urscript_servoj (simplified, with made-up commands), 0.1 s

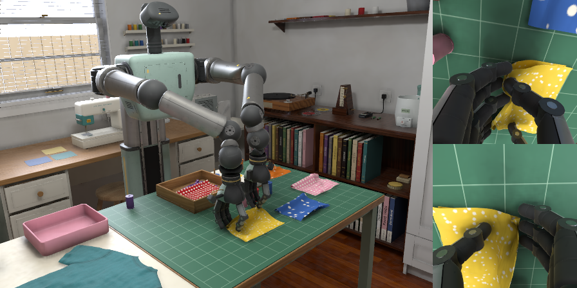R joints 89 1 -126 49 -61 22 -45, 656 -88 22, 0 0 -100, -99 -14 0, 34, tips 0 -27 145, 23 25 147, 0 25 147, -23 25 147. L joints 92 3 -121 59 -62 18 -21, 636 44 50, 1 -4 -100, 99 16 1, 0, tips 0 8 145, 23 -1 145, 0 -9 148, -23 2 145. Torso joints 754. Base. Camera 1569 -821 624, -77 58 -27, 60 80 -4
right: servoj([1.5569, 0.0243, -2.2042, 0.8528, -1.0571, 0.3864, -0.7792])
right: rq_move(186)
right: set_thumb([0.000, -0.027, 0.145])
right: set_index([0.023, 0.025, 0.147])
right: set_middle([0.000, 0.025, 0.147])
right: set_ring([-0.023, 0.025, 0.147])
left: servoj([1.6087, 0.0526, -2.1048, 1.0214, -1.0772, 0.3085, -0.3720])
left: rq_move(255)
left: set_thumb([0.000, 0.008, 0.145])
left: set_index([0.023, -0.001, 0.145])
left: set_middle([0.000, -0.009, 0.148])
left: set_ring([-0.023, 0.002, 0.145])
set_torso([0.754])
set_base([0.000, 0.000, 0.0000])

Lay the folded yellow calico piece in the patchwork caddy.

right: servoj([1.5478, 0.0178, -2.2092, 0.8388, -1.0517, 0.3879, -0.7823])
right: rq_move(185)
right: set_thumb([0.000, -0.027, 0.146])
left: set_thumb([0.000, 0.000, 0.141])
left: set_middle([0.000, 0.000, 0.145])
set_base([0.000, 0.000, 0.0004])
